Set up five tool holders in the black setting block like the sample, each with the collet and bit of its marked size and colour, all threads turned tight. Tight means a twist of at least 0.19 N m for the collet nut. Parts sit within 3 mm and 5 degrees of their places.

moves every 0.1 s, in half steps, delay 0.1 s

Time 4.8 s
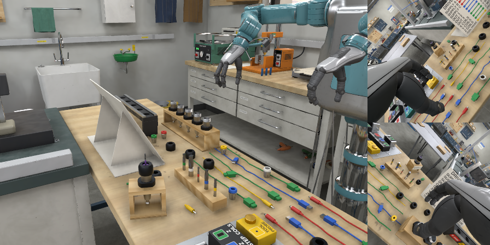C519 R543557527500600500417500444057t515510624i524580626m506583625e578498612 L595550443499600499597501525057t515490624i524420626m506417625e662554424

R545472386t500503500i500497500m500495500 L549478432502540498500t500497500i500504500m500505500e574456401
R549472386500498500500t500502500m500497500 L549478430502540498500t500498500m500503500e579454413
R553472389500496500500t500499500i500498500 L549478430502538500500t500501500m500501500e575460435
R557472391t500505499i500496499m500496499 L549478432502538500500t500494499i500504499m500503499e567470456
R563474394500498500500t500502500i500499500m500499500 L549480432500538500500t500498500i500500499m500501500
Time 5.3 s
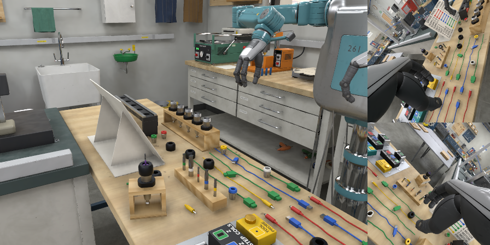C519 R555549496500600500418500442041t515518624i524574626m506574625e560499583 L608544425500600500599500489041t515482624i524427626m506425625e681543401

R565474396i500501500e483486368 L549480432500538498500t500495499i500502499m500503499
R570476398500496500500e494484373 L549482432500538498500t500501500i500498500m500500501
R576476401i500501500e506474374 L549486434500538500500
R580476405e521474373 L544490440500534500500i500498501e547464476
R581478410498498502500e530480378 L537496449500528500500e540464480
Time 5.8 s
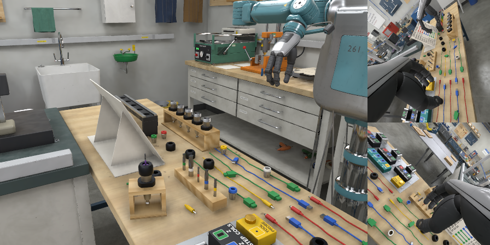C519 R575542466500600501420501440038t515520624i524573625m506573625e558493541 L622538405499600500588500452037t515479624i524427625m506427626e698534392

R585482414498496502500e539488387 L526504462500520500500e525480490
R582488426e544492400 L516510477500514498500
R566498446e537496427 L507506491500508498500
R546506466500498500500
R524506484
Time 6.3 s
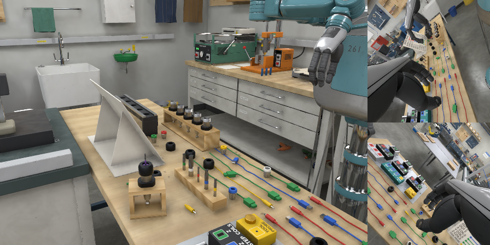C519 R593539448500600500421500439038t515520624i524573625m506573625e567491520 L627539398500600500580500440038t515480624i524426626m506427626e701531391

hold
hold
hold
B500498500
B500493500
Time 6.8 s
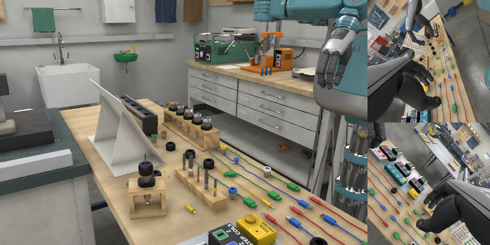C519 R596539446499600500421500438038t515520624i524573625m506573625e569492517 L627539398500600500580500440038t515480624i524426626m506427626e701531391

B501486499
B502479499
B502473499
B502467498
B502461498
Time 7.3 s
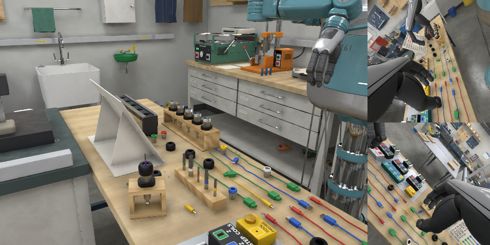C519 R591539453499600500421500439038t515520624i524573625m506573625e563492524 L621539405500600500580500440038t515480624i524426626m506427626e696531398

B503456498
B503451498
B503447497
B503442497
B504439497
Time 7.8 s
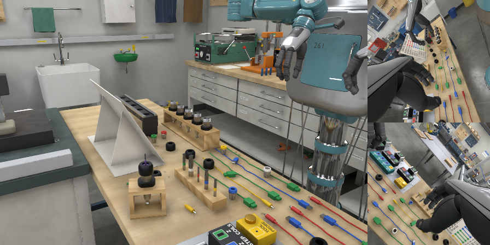C519 R573539477499600500420500439038t515520624i524573625m506573625e545492552 L603539429500600500579500439038t515480624i524426626m506427626e676531424

B504436497
B504433496
B504431496
B505430497
L500500500 B505429497
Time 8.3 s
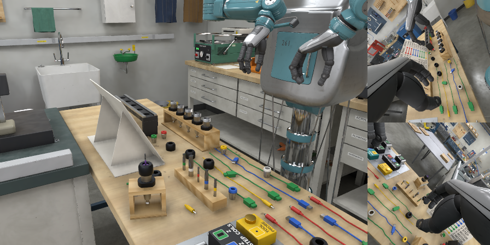C519 R551539508500600500420500441038t515520624i524573625m506573625e523492583 L580539460500600500578500438038t515480624i524426626m506427626e652531454

B504429496
B504430496
B504431497
B504432497
B504434497
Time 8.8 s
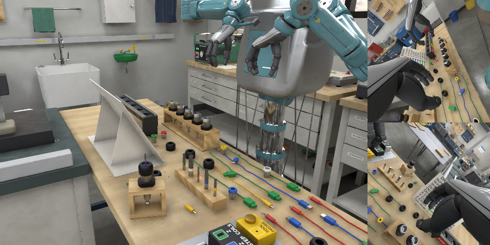C519 R530539538500600500419500441038t515520624i524573625m506573625e505492611 L559539490500600500578500437038t515480624i524426626m506427626e633531480

B504437497
B504441497
B503445497
B503449497
B503454497
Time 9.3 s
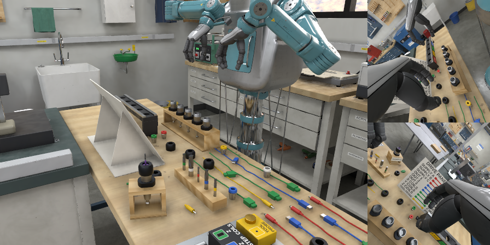C519 R510539568500600500418500442038t515520624i524573625m506573625e486492640 L538539519500600500577500436038t515480624i524426626m506427626e612531508

B503459498
B502465499
B502471499
B501477499
B501483499
